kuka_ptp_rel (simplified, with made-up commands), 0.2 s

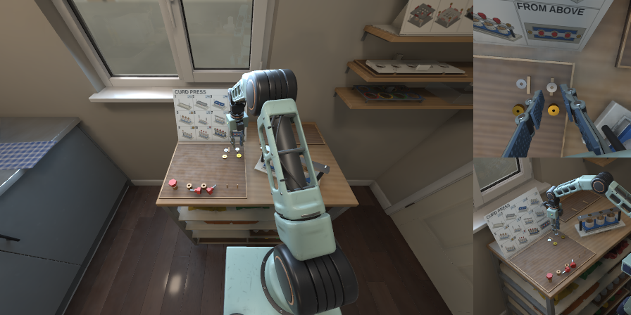R joints -12 53 1 70 -2 57 -6, 635 135 947, 0 -1 -100, 34 -94 1, 34. Torso joints 428. Base. Camera -2 136 1561, 65 0 -76, 1 -100 0

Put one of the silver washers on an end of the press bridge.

PTP_REL {A1 -0.06, A2 0.80, A3 0.01, A4 -0.62, A5 0.11, A6 -0.03, A7 0.26}
